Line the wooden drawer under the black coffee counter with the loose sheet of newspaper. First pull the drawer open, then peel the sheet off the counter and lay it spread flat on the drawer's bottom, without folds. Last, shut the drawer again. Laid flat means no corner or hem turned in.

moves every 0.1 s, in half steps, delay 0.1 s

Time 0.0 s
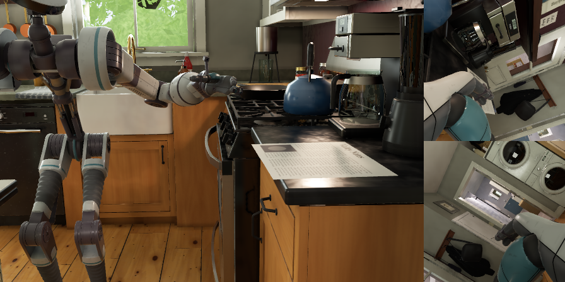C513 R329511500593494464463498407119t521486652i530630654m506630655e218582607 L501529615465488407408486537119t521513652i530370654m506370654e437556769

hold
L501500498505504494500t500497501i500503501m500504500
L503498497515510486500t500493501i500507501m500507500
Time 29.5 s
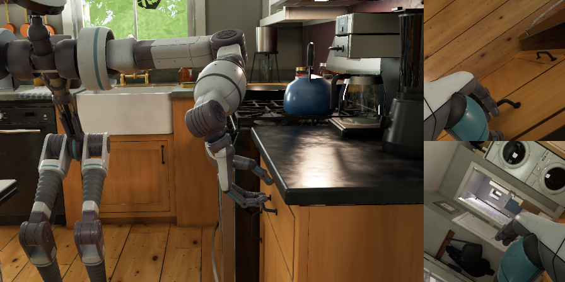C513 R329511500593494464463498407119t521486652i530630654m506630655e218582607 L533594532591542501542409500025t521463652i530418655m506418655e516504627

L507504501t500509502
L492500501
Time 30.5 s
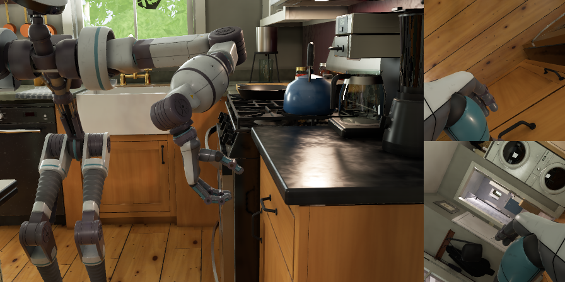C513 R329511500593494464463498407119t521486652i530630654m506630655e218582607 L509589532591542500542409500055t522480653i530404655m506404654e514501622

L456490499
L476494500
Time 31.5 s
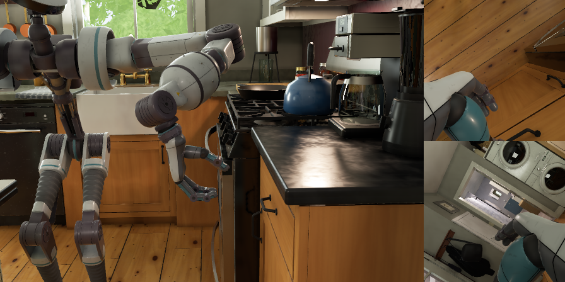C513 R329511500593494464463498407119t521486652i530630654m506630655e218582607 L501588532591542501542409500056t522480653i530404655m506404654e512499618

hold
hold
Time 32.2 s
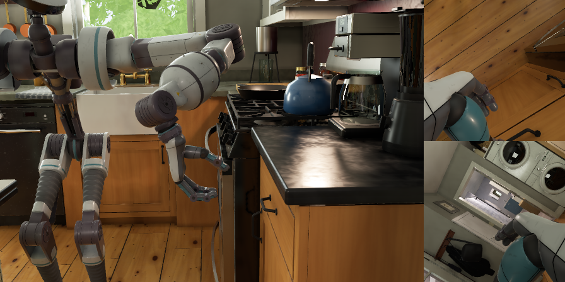C513 R329511500593494464463498407119t521486652i530630654m506630655e218582607 L501588532591542501542409500056t522480653i530404655m506404654e512499618

done
